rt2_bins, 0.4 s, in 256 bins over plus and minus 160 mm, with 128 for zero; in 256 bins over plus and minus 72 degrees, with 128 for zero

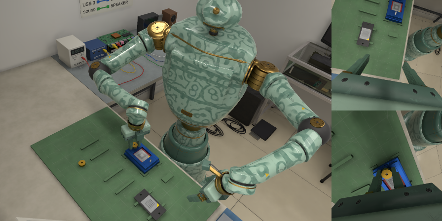R 426 -110 58, 0 0 -100, -86 50 0, 27. L 514 221 142, -12 -48 -87, -97 24 1, 93. Base. Camera 1040 259 935, -68 -28 -68, -49 86 13

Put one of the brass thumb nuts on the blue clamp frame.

0 128 128 128 128 127 43 255 128 128 128 128 128 128 39 128 128 128
